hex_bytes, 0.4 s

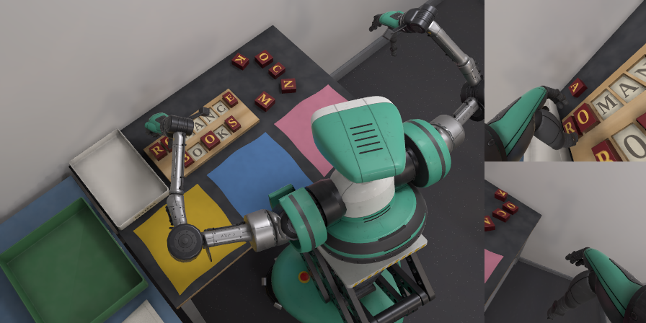R 406 1340 1077, 0 100 0, -47 0 88, 96, tips 15 -12 123, 21 106 124, 4 106 125, -13 107 122, -28 104 102. L -305 1443 792, -17 98 -11, 61 1 -79, 60, tips 15 -10 124, 24 -84 126, 6 -85 126, -10 -41 65, -22 -39 60. Base. Camera 1520, -3 90 44, 100 4 0

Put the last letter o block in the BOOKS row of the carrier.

800800800800800800000800800800800800800800800800800800800800800800B997526DC8A77FCB37604800800800800800800800800800800800800800800800800800800
